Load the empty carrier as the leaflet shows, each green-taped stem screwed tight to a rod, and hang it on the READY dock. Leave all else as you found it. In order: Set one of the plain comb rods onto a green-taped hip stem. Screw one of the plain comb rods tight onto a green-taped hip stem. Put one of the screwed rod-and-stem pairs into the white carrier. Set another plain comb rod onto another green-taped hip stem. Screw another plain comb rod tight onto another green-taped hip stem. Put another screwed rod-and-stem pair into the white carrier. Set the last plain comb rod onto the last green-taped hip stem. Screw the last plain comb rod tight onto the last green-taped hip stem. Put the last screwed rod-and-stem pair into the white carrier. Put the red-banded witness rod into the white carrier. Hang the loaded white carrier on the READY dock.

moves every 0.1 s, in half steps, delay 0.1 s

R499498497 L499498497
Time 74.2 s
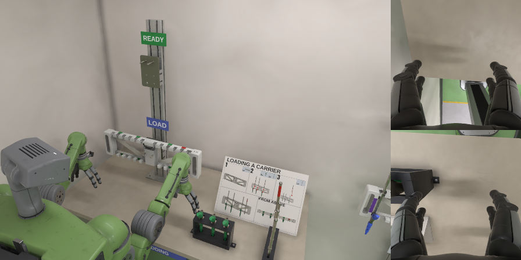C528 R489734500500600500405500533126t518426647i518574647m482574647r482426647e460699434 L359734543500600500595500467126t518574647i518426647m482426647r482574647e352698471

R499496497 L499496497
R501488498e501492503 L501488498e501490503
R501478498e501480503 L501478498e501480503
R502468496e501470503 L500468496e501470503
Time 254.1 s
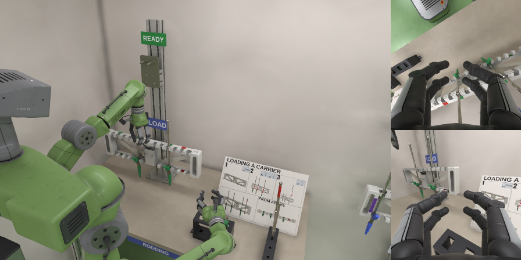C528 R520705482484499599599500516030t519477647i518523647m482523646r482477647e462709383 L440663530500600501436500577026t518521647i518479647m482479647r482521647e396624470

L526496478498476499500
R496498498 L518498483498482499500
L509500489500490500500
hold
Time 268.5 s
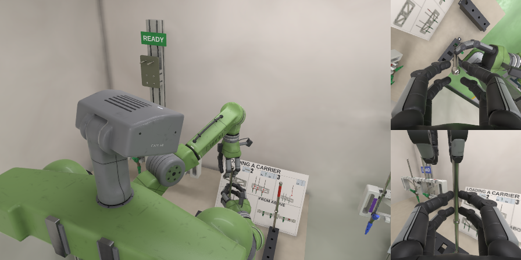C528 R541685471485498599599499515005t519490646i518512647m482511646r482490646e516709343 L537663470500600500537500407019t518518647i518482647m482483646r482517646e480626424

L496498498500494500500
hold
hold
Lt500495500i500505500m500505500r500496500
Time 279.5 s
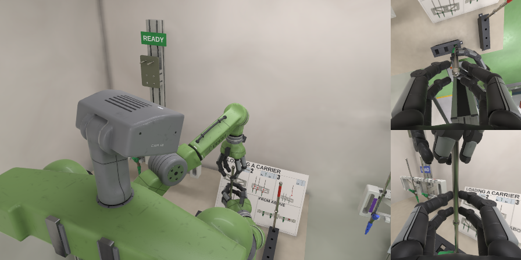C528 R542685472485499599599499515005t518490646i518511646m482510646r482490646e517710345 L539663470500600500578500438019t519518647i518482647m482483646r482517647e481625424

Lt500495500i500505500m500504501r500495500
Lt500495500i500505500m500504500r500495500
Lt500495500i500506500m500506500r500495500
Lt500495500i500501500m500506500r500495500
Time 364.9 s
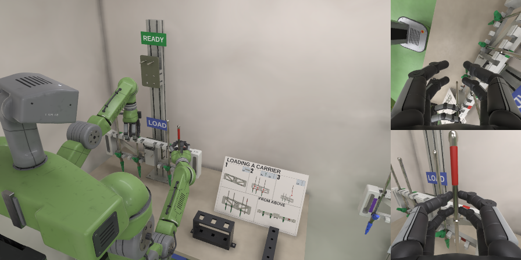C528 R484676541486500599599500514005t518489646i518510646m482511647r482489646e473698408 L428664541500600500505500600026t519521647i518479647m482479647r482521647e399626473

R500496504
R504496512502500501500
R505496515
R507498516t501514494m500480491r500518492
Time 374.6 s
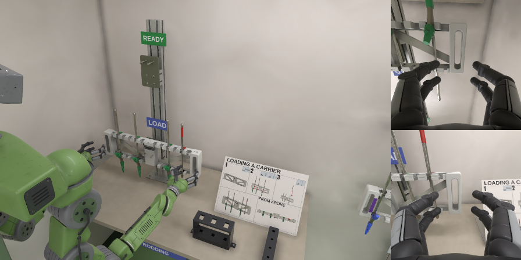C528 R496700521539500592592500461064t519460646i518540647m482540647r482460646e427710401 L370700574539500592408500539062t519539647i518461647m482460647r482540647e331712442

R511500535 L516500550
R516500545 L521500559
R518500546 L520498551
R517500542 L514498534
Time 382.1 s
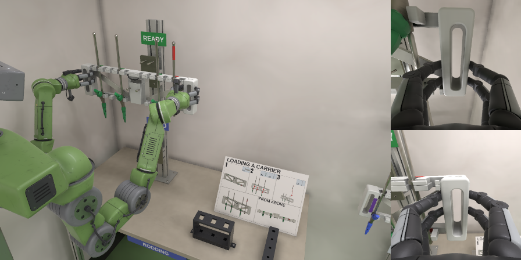C528 R496594525538501592592500462041t519471646i518528646m482528646r482471646e450660434 L370594578538501592408500538041t519527646i518470646m482470646r482527646e339662486

R507432514 L507432516
R513456525 L511456526
R514480529 L512478529
R512490524 L509488525
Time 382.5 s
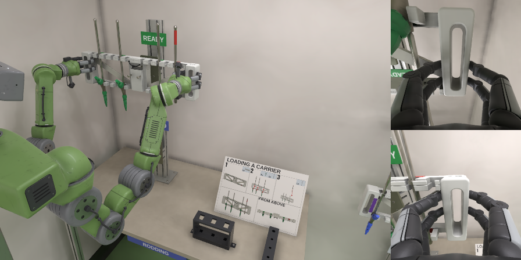C528 R498584529538501592592500462041t519471646i518528646m482528646r482471646e452651438 L372584582539501592408500539041t519527646i518470646m482470646r482527646e341653490

R505496513 L504494512
hold
hold
hold
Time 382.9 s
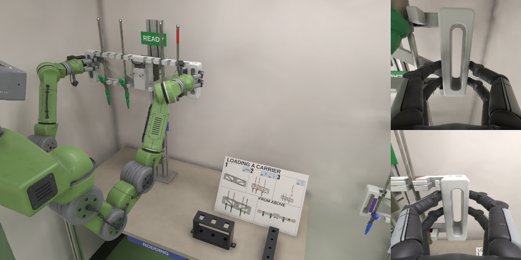C528 R500584533538501592592500462041t519471646i518528646m482528646r482471646e453649440 L373584586538501592408500538041t519527646i518470646m482470646r482527646e342651492

hold
hold
R502494501 L499496502
R502494505 L500494504
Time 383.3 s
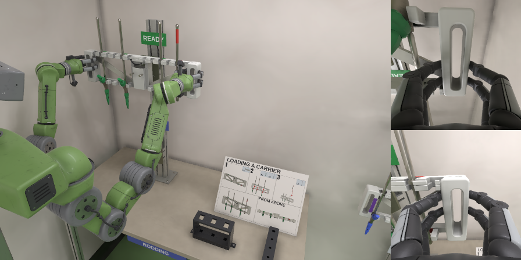C528 R500584533538500592592500462041t519471646i518528646m482528646r482471646e453649441 L373584586538501592408500538041t519527646i518470646m482470646r482527646e342651492

R502492505 L500492506
R501492503 L498492504
R500490500 L499492502
R501490498 L500492500
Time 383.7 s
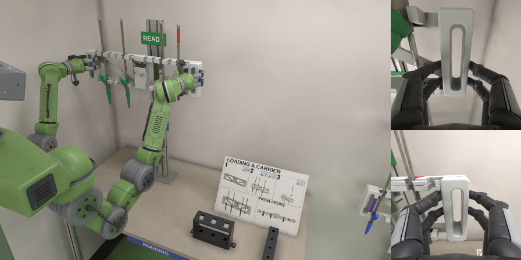C528 R501584536538501592592500462041t519471646i518528646m482528646r482471646e453648442 L374584589538501592408500538041t519527646i518470646m482470646r482527646e342650493

R502492501 L499490502
R504494502 L501492503
R503494503 L500494504
R503494503 L502494505
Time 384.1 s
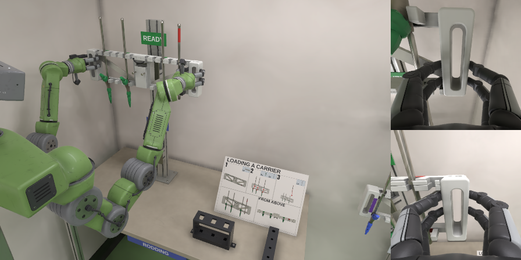C528 R502584538538501592592500462041t519471646i518528646m482528646r482471646e454647443 L375584591538501592408500538041t519527646i518470646m482470646r482527646e342649494

R501494503 L500492504
R502492501 L499492502
R502492501 L500492500
R502492501 L501492503
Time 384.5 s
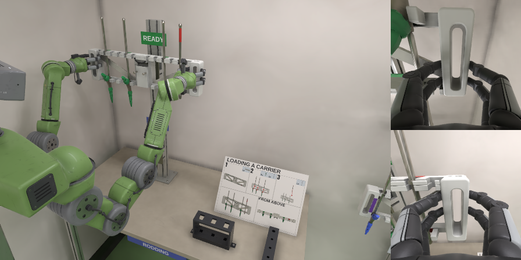C528 R503584540538501592592500462041t519471646i518528646m482528646r482471646e454646444 L376584593538501592408500538041t519527646i518470646m482470646r482527646e343648495

R502492501 L501494503
R504492502 L501494503
R503494503 L501494503
R501492503 L501492503
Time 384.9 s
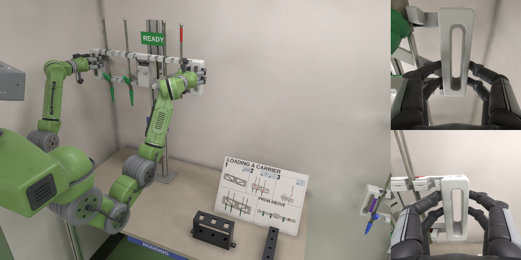C528 R504584542538501592592500462041t519471646i518528646m482528646r482471646e454645445 L377584595538501592408500538041t519527646i518470646m482470646r482527646e343648495

R502494501 L499492502
R501492498 L499492502
R500492496
R497492492 L495492491
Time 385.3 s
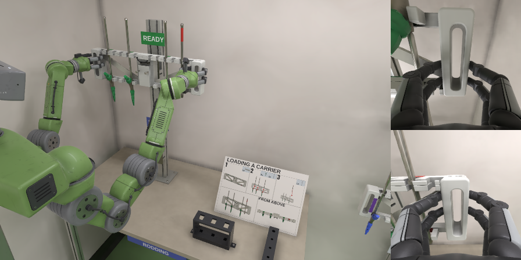C528 R504584544538500592592500462041t519471646i518528646m482528646r482471646e455645445 L378584597538501592408500538041t519527646i518470646m482470646r482527646e344647496

hold
hold
hold
hold
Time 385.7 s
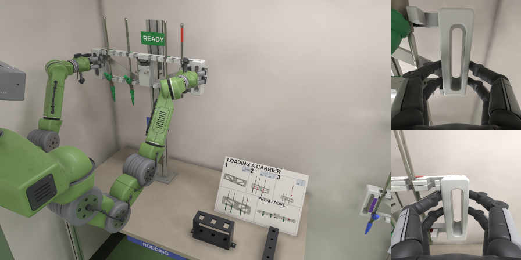C528 R504584544538500592592500462041t519471646i518528646m482528646r482471646e455645445 L378584597538501592408500538041t519527646i518470646m482470646r482527646e344647496

hold
R497494492 L495494491
R497496492 L495498491
R497500492 L496500494
R498500490 L497500492
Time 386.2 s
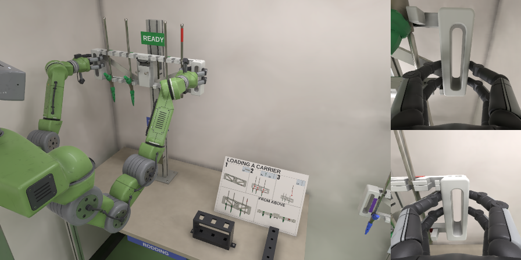C528 R504585544538500592592500462041t519471646i518528646m482528646r482471646e455645445 L377585597538501592408500538041t519527646i518470646m482470646r482527646e344648496

R499500491 L497498492
R499498491 L497498492
R499498493
hold
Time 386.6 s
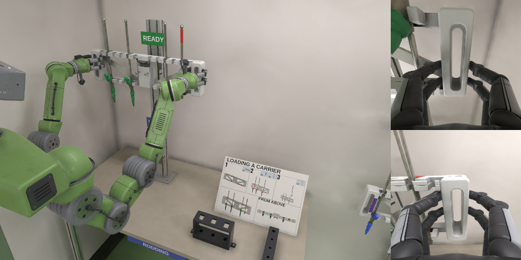C528 R504585544538500592592500462041t519471646i518528646m482528646r482471646e454646445 L377585597538500592408500538041t519527646i518470646m482470646r482527646e344649496

hold
hold
R499494493 L499494493
hold
hold
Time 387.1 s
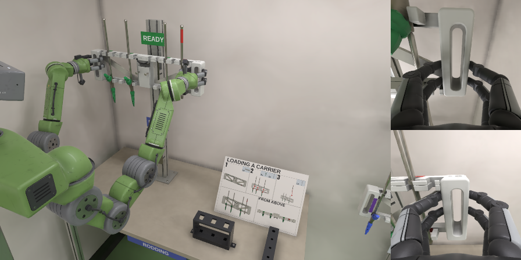C528 R504585544538500592592500462041t519471646i518528646m482528646r482471646e455646445 L377585597538500592408500538041t519527646i518470646m482470646r482528646e344649496

hold
R499498493t500519494i500473491m500473491r500527491 L497496492t500481494i501529491m501528491r501473491
Rt500503499i500495499m500495499r500505499 Lt500497499i500505499m500505499r500495499
Rt500499500i500501500m500501500r500499500 Lt500501500i500499500m500499500r500501500
Rt500499500i500501500m500501500r500499500 Lt500501500i500499500m500499500r500501500
Rt500499500i500502500m500502500r500499500 Lt500501500i500499500m500499500r500501500
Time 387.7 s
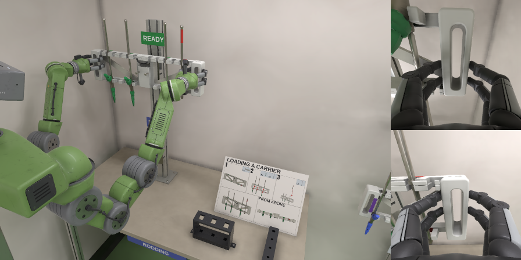C528 R504585544538500592592500462046t519468646i518530646m482530646r482468646e455646445 L377585596538500592408500538046t519530646i518467647m482467647r482530646e344649496

R498498495t500498500i500502500m500502500r500499500 Lt500502500i500498500m500499500r500502500
Rt500493500i500508500m500509500r500493500 Lt500508500i500493500m500493500r500508500
Rt500491500i500509500r500491500 Lt500510500i500491500m500490500r500510500
Rt500494500r500493500 Li500494500m500493500
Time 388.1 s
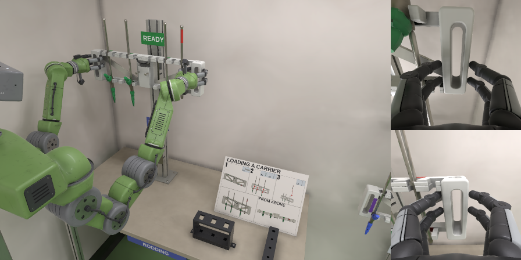C528 R504585543538500592592500462058t519462646i518536646m482537646r482463646e455646445 L377585596538500592408500538058t519536646i518462647m482462647r482536647e344649496

Rr500497500 Li500498500m500498500
hold
L499498497
R495498491 L497498492
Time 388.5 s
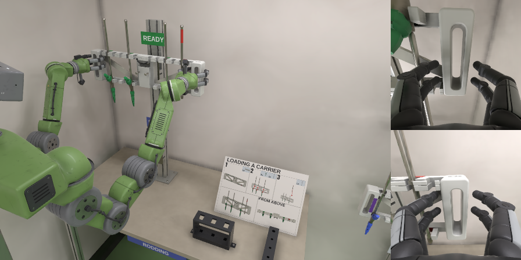C528 R504585543538500592592500462064t519460646i518540646m482539646r482460646e455646445 L377585596538500592408500538064t519540646i518460647m482459647r482540646e344649496

R491500479 L491500481
R489500469 L486500471
R486500462 L483500463
R483498458 L483500458
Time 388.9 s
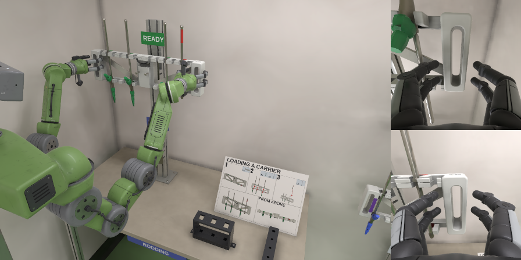C528 R502585538538500592592500462064t519460646i518540646m482539646r482460646e454649443 L375586591538500592408500538064t519540646i518460647m482460647r482540646e342651494

R480502455 L480502455
R478506448 L478504448
R474508437 L474508437
R470510431 L470510431
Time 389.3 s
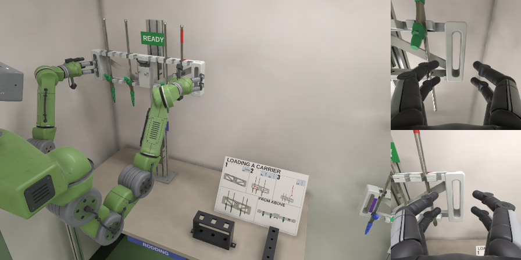C528 R497587527538500592592500462064t519460646i518540646m482539646r482460646e451654437 L371587580538500592408500538064t519540646i518460647m482460647r482540646e340656489

R470510431 L470510431
R474508442 L476508443
R483506458 L483506458
R490504476 L488504476
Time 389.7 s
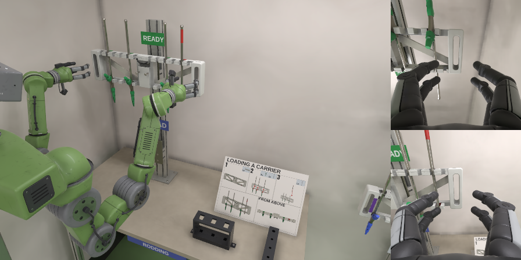C528 R492589515538499592592500462064t519460646i518540646m482539646r482460646e449659431 L366589568538499592408500538064t519540646i518460647m482460647r482540646e337661483

Re504506506 Le498502495
R499500497 L501500498
L501498498
hold
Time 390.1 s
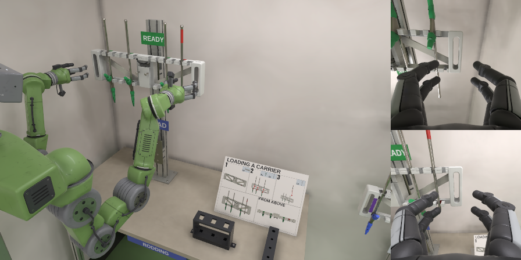C528 R492589515538500592592500462064t519460646i518540646m482539646r482460646e449659431 L365589568538500592408500538064t519540646i518460647m482460647r482540646e337661483

hold
hold
R498498495 L496498494
R500498496 L498498495
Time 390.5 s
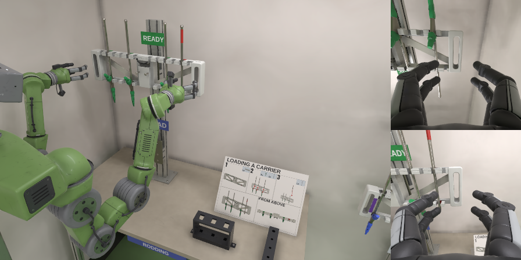C528 R492589514538500592592500462064t519460646i518540646m482539646r482460646e449659431 L365589567538500592408500538064t519540646i518460647m482460647r482540646e337661483

hold
hold
hold
hold
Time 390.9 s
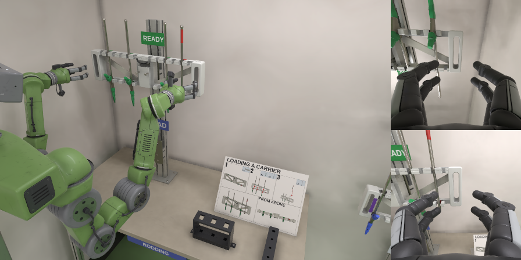C528 R492589514538500592592500462064t519460646i518540646m482539646r482460646e449659431 L365589567538500592408500538064t519540646i518460647m482460647r482540646e337661482

hold
hold
hold
hold
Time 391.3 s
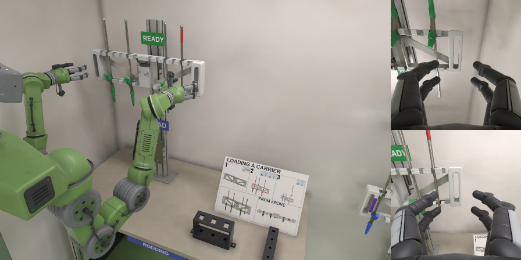C528 R492589514538500592592500462064t519460646i518540646m482539646r482460646e449659431 L365589567538500592408500538064t519540646i518460647m482460647r482540646e337661482

hold
hold
hold
hold
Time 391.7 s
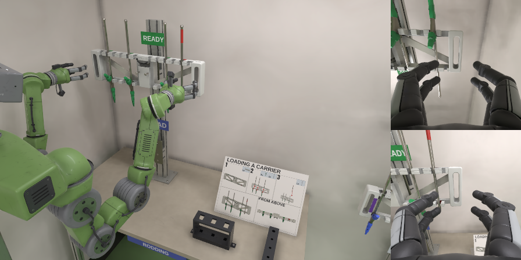C528 R492589514538500592592500462064t519460646i518540646m482539646r482460646e449659431 L365589567538500592408500538064t519540646i518460647m482460647r482540646e337661482

done
